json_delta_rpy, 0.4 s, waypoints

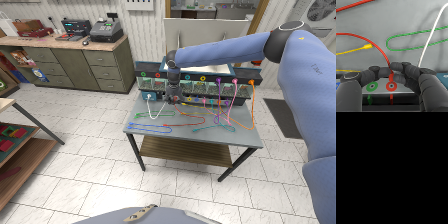R 830 55 65, 18 -2 -98, 10 99 0, 1, tips 0 -15 160, 15 4 161, -15 13 161. Base. Camera 138 7 706, 68 9 -73, 13 -99 0

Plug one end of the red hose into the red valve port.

{"arm": {"position": {"x": 15.4, "y": -1.2, "z": -1.4}, "rotation": {"roll": 0.3, "pitch": 2.1, "yaw": -1.0}, "grip": 0.00, "thumb": {"thumb_x": 0.0, "thumb_y": 10.9, "thumb_z": -6.9}, "index": {"index_x": 0.0, "index_y": -8.0, "index_z": -5.2}, "middle": {"middle_x": 0.0, "middle_y": -9.0, "middle_z": -4.9}}, "base": {"forward": 0.0, "left": -0.1, "turn_left": 0.0}}
